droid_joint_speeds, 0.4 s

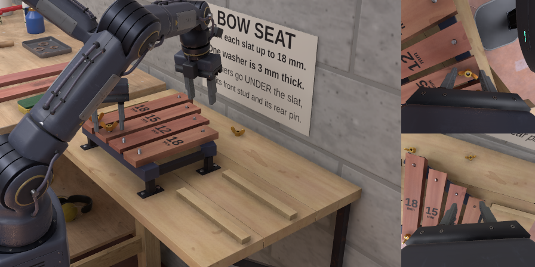R joints -13 47 18 65 -33 71 12, 593 -37 173, 16 7 -99, 39 -92 0, 53. L joints -18 27 11 112 -28 55 -68, 379 72 106, 0 0 -100, -90 43 0, 53. Torso joints 519. Base. Camera -152 -1135 735, 50 74 -45, 83 -56 -1

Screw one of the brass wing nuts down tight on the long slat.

[0.00, 0.00, 0.00, 0.00, 0.00, 0.00, 0.00, 0.52, -0.36, -0.03, -0.43, 0.01, 0.21, -0.07, 1.93, 0.52, 0.000, 0.000, 0.000, 0.000]
